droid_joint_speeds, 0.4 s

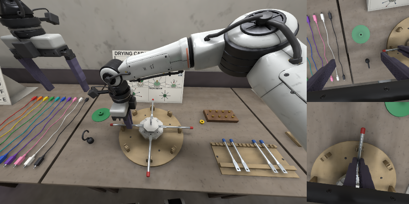R joints 110 -6 -112 78 -65 72 173, 430 81 832, 0 -1 -100, 99 -12 1, 7. L joints 123 46 -105 83 -69 102 -150, 492 289 1008, 0 0 -100, -11 -99 0, 128. Torso joints 255. Base. Camera 152 -6 1229, 73 -6 -68, -8 -100 0

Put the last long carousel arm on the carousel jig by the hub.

[0.00, 0.00, 0.00, 0.01, 0.00, -0.01, 0.01, 1.00, 0.00, 0.00, 0.00, 0.00, 0.00, 0.00, 0.00, 0.00, 0.000, 0.000, 0.000, 0.000]
